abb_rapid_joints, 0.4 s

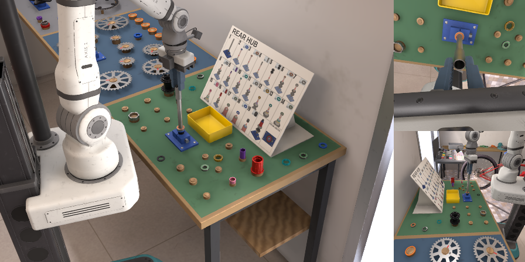R joints -32 3 132 0 45 0, 356 184 224, 0 0 -100, 53 -85 0, 19. Torso joints 536. Camera 106 -1068 1023, 19 77 -61, 97 -26 -3
MoveAbsJ [-31.9,3.4,131.7,-0.2,45.1,0.0], vmax, fine, tool0;
g_MoveTo 18.5;
Set_torso [535.8];

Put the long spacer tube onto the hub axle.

MoveAbsJ [-32.0,11.1,135.5,-0.3,33.4,0.1], vmax, fine, tool0;
g_MoveTo 13.7;
